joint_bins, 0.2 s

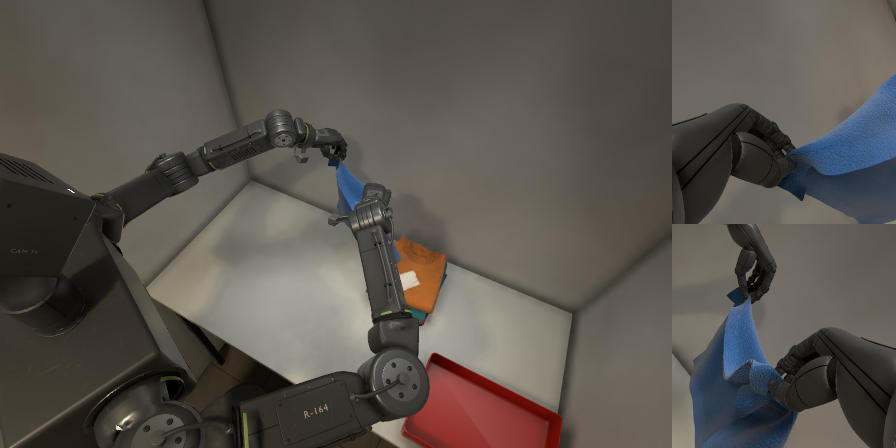R joints 75 26 -75 87 51 -43 29, 642 23 400, 28 24 -93, 72 59 37, 2, tips 17 35 103, 19 50 106, 3 49 105, -11 43 102, -23 44 92. L joints 59 38 -45 84 45 -57 19, 695 210 401, 30 -7 -95, -92 24 -31, 0, tips 14 -37 102, 18 -50 106, 4 -48 105, -10 -44 102, -23 -45 92. Torso joints 909. Base. Camera 206 -383 1069, 39 49 -78, 77 -64 -1

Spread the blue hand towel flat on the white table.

128 129 128 129 128 128 128 1 128 128 128 128 128 128 128 128 128 128 128 128 128 128 128 128 128 128 129 128 128 129 2 128 128 128 128 128 128 128 128 128 128 128 128 128 128 128 128 128 128 128
